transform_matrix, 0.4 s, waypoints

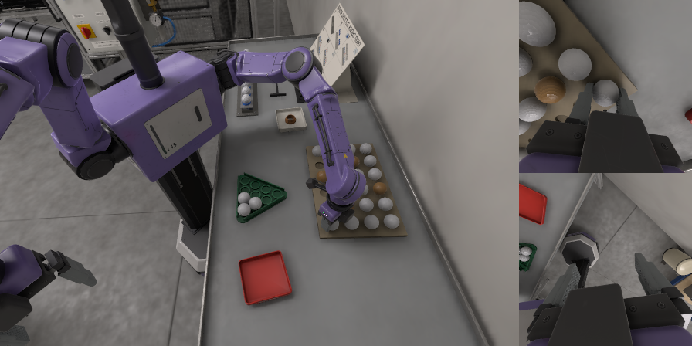R 407 -421 1224, 0 0 -100, 0 -100 0, 94. L 609 125 912, 1 0 -100, -18 -98 0, 41. Base. Camera 704 -244 1623, -44 41 -80, 74 67 -7
right matrix: 1.000 0.001 0.000 0.407 0.001 -1.000 0.000 -0.421 0.000 0.000 -1.000 1.224; gripper: 0.094
left matrix: 0.984 -0.180 0.005 0.609 -0.180 -0.984 0.001 0.125 0.005 -0.002 -1.000 0.912; gripper: 0.041
base: 0.000 0.000 0.000

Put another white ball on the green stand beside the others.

left matrix: 0.983 -0.184 0.003 0.609 -0.184 -0.983 0.001 0.125 0.003 -0.001 -1.000 0.930; gripper: 0.031
